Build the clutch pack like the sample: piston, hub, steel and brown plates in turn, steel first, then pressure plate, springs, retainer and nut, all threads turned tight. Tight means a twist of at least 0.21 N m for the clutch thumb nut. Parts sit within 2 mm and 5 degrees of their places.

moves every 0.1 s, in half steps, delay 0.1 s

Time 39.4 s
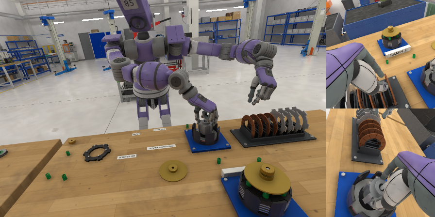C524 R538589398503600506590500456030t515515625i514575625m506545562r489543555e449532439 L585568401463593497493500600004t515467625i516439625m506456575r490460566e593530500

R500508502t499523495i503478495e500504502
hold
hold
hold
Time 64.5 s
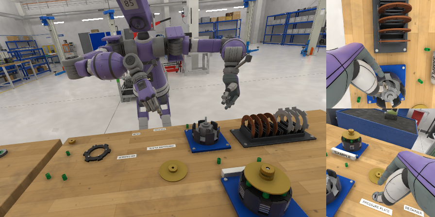C524 R490567394537593502507500400009t515529624i515564626m506544574r490540566e396524437 L562572407441558444444420476006t515468624i516438626m507456575r490460566e594523500

L525490485521512470500
L524490483521512468500
L522490484521514468500
L522490484521514468500
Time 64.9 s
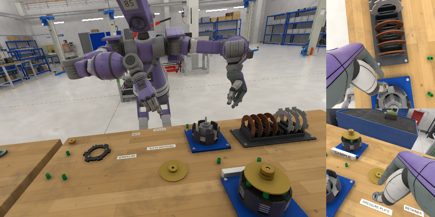C524 R490567394537593502507500400009t515529624i515564626m506544574r490540566e396524437 L567570404451577458426438473006t515468625i516438626m507456575r490460566e591524489

L522490484521514468500
L523492486521514470500
L523492486521514470500
L522492484521514470500
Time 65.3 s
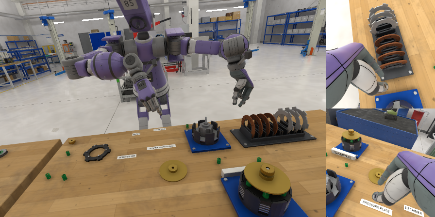C524 R490567394537593502507500400009t515529624i515564626m506544574r490540566e396524437 L572569402467591475412460473006t515468625i516438626m507456575r490460566e586524479

L522494484519514468500
L522496484521514468500
L521502486519512470500
L521512486519512470500
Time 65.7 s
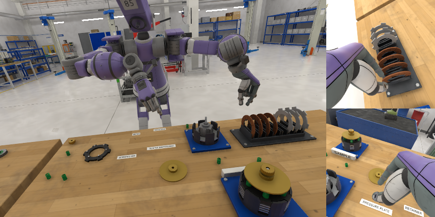C524 R490567394537593502507500400009t515529624i515564626m506544574r490540566e396524437 L578568399486599491404484479006t515468625i516438626m507456575r490460566e580523470

L519524488517512474500
L511536491512508483500e482506480
L506540495505504489500e491508493
L502526500
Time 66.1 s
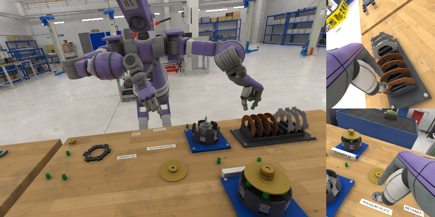C524 R490567394537593502507500400009t515529624i515564626m506544574r490540566e396524437 L581574397500600500401500484006t515468625i516438626m507456575r490460566e576524466

hold
hold
hold
L500514500
L502528500
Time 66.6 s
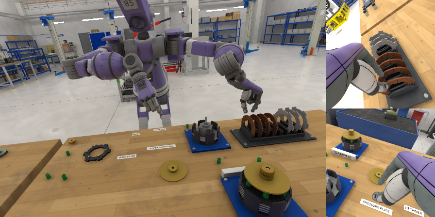C524 R490567394537593502507500400009t515529624i515564626m506544574r490540566e396524437 L581576397500600500401500484006t515468625i516438626m507456575r490460566e576525466

L502536500500500502500
L500532500
L500520500
L500508500
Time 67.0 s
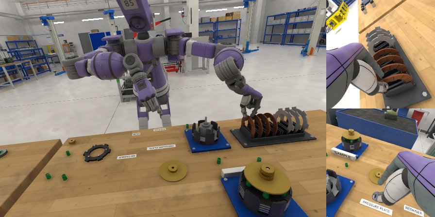C524 R490567394537593502507500400009t515529624i515564626m506544574r490540566e396524437 L581582397499600500401499484006t515468625i516438626m507456575r490460566e576528466

hold
Lt500497500i500503500
Lt500495500i500505500
Lt500495500i500505500
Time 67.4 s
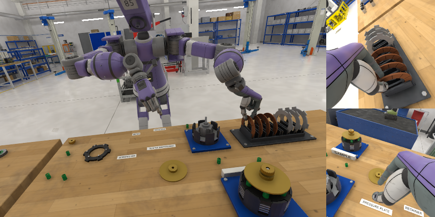C524 R490567394537593502507500400009t515529624i515564626m506544574r490540566e396524437 L581583397499600500401499484002t515465625i516440626m507456575r490460566e576528466

Lt500495500i500506500
Lt500495500i501506500
Lt500495500i501506500
Lt500497498m500500499
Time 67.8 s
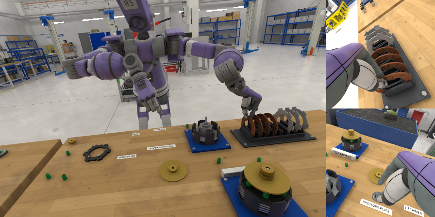C524 R490567394537593502507500400009t515529624i515564626m506544574r490540566e396524437 L581583397499600500401499484000t515461625i516445627m507456575r490460566e576528466

Lt501493497i501508497m500500497r500499498
Lt501490496i502511496r500500497
Lm500500497r500500497
Lt501489496m500500497r500500497
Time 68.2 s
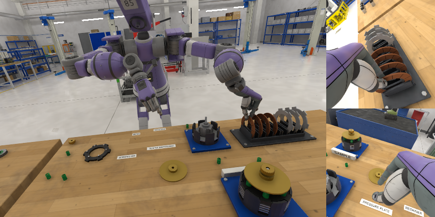C524 R490567394537593502507500400009t515529624i515564626m506544574r490540566e396524437 L581583397499600500401499484000t515461624i517446626m507456572r490460563e576528466

Lm500500497r500500497
Li501511496m500500497r500500497
L500496500
L500476500t501490497m500500497r500499497
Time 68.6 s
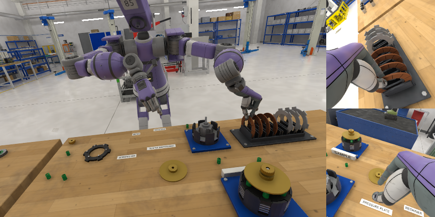C524 R490567394537593502507500400009t515529624i515564626m506544574r490540566e396524437 L581583397499600500401499484000t515460624i516446626m507456568r490460560e576528466

L500448500
L500420500m500500497r500499497
L498402500e504456500
L496394500496498502500m500499498r500499499e506444499
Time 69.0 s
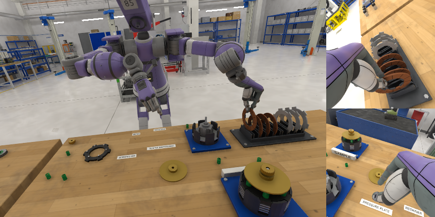C524 R490567394537593502507500400009t515529624i515564626m506544574r490540566e396524437 L581569397499600500401499484000t515460624i516446626m507456565r490458557e577522466

L492400501493496509500e506436503
L485436508490492517500e512454515
L479464510483488526500e519476524
L475498513481488530500e523502530
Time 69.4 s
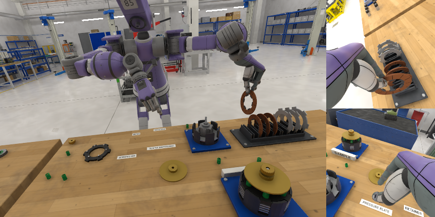C524 R490567394537593502507500400009t515529624i515564626m506544574r490540566e396524437 L578554398489599492403487479000t515460624i516446626m507455564r490458556e580513469

L475504511479486532500
L475506511479486532500
L475510511481486530500
L473510511481486530500
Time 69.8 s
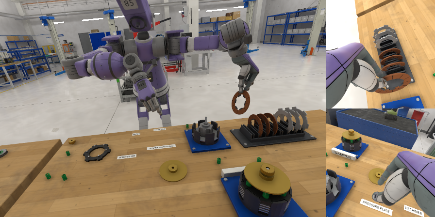C524 R490567394537593502507500400009t515529624i515564626m506544574r490540566e396524437 L572555400469592476411463474000t515460624i516446626m507455564r490458556e585515476

L473510511479486530500
L475510511479486530500
L475512511479488532500
L475514511479488532500
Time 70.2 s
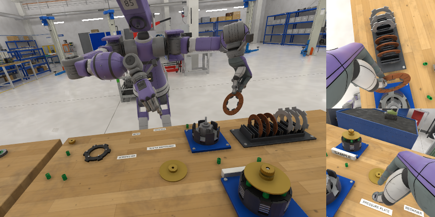C524 R490567394537593503507500400009t515529624i515564626m506544574r490540566e396524437 L566557402453579460424441473000t515461624i516446626m507455564r490458556e589518485

L475514513481486530500
L473516513479486530500
L473516511479486530500
L475518511479486532500
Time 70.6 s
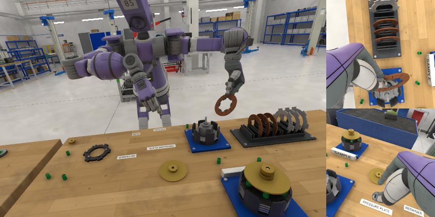C524 R490567394537593503507500400009t515529624i515564626m506544574r490540566e396524437 L560560403443561445441423476000t515461624i516446626m507455564r490458556e593520495

L475518511479486532500
L475520511479488530500
L473520511479488530500
L473520509481488530500
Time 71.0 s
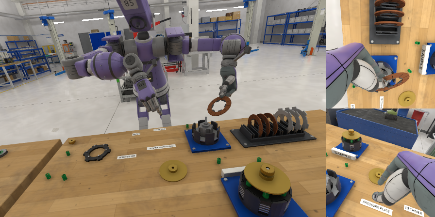C524 R490567394537593503507500400009t515529624i515564626m506544574r490540566e396524437 L554563405438539432462409483000t515461624i516446626m507455564r490458556e595520505

L473522509479486532500
L473522509479486530500t503489496i502510496m500500499r500499499
L473522511479486530500
L473522509479486530500
